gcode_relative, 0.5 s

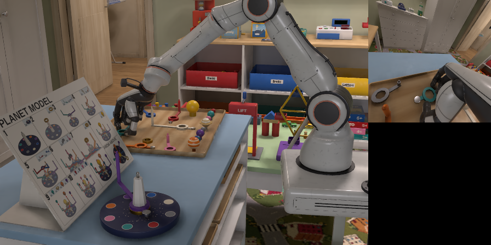R 747 -191 5, 20 18 -96, 65 -76 0, 30, tips 23 30 157, 23 103 159, 9 61 105, -14 57 94, -31 55 84. Base. Camera 268 1311 590, 16 -93 -33, -99 -16 -2

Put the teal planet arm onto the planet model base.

G91 G1 X0.0 Y0.0 Z0.0 A0.0 B0.1 C0.0 S22.2
M100 (thumb) 0.7 3.9 -2.2
M100 (index) 1.0 -8.1 -2.8
